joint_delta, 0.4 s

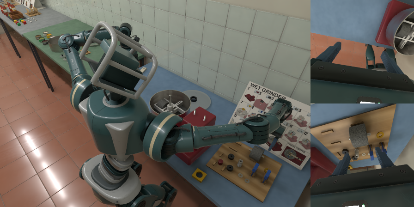R joints 99 54 -120 52 109 -99 0, 455 -504 123, -39 5 -92, -9 -100 -1, 70. L joints 142 56 -114 113 123 -99 43, 360 249 353, -1 0 -100, -18 -98 0, 110. Torso joints 327. Base. Camera -360 -504 952, 59 48 -65, 60 -80 -4

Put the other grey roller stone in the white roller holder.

R492498502499499509501500 B500500500
